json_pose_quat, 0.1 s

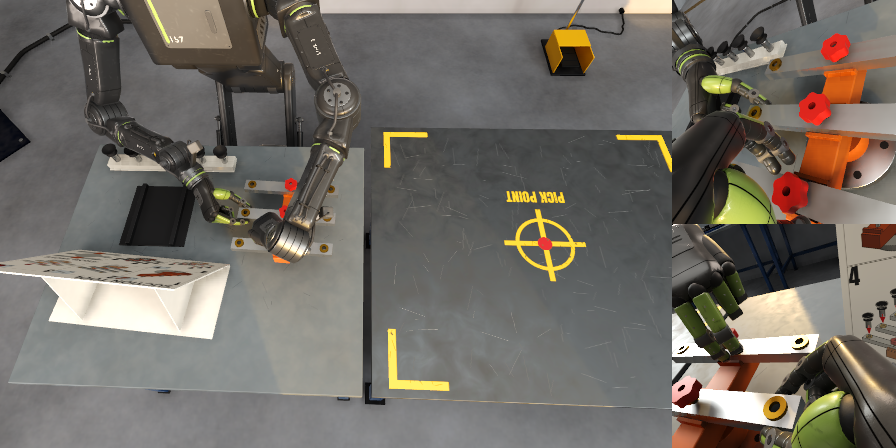R 431 107 81, 2 84 -54, 100 -3 -1, 13, tips 16 27 124, 17 65 125, 6 45 63, -10 43 56, -22 42 51. L 516 208 107, 1 0 -100, 76 65 0, 46, tips 14 -15 124, 24 -76 125, 5 -76 125, -10 -41 59, -21 -40 53. Base. Camera 898 385 965, -45 -4 -89, -4 100 -3
{"right": {"position": [0.431, 0.107, 0.081], "rotation": [0.336, -0.630, -0.611, -0.341], "gripper": 0.013, "thumb": [0.016, 0.027, 0.124], "index": [0.017, 0.065, 0.125], "middle": [0.006, 0.045, 0.063], "ring": [-0.010, 0.043, 0.056], "little": [-0.022, 0.042, 0.051]}, "left": {"position": [0.516, 0.208, 0.107], "rotation": [0.005, 0.419, 0.908, 0.000], "gripper": 0.046, "thumb": [0.014, -0.015, 0.124], "index": [0.024, -0.076, 0.125], "middle": [0.005, -0.076, 0.125], "ring": [-0.010, -0.041, 0.059], "little": [-0.021, -0.040, 0.053]}, "base": [0.000, 0.000, 0.000]}

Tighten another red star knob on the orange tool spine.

{"right": {"rotation": [0.337, -0.630, -0.612, -0.340], "gripper": 0.000, "thumb": [0.019, 0.061, 0.109], "index": [0.021, 0.033, 0.111], "middle": [0.006, 0.045, 0.062], "ring": [-0.011, 0.043, 0.055], "little": [-0.021, 0.041, 0.052]}, "left": {"position": [0.516, 0.210, 0.107], "rotation": [0.005, 0.204, 0.979, 0.000], "gripper": 0.049, "thumb": [0.015, -0.014, 0.124], "index": [0.024, -0.078, 0.125], "middle": [0.006, -0.078, 0.125], "ring": [-0.010, -0.040, 0.064], "little": [-0.021, -0.039, 0.056]}}
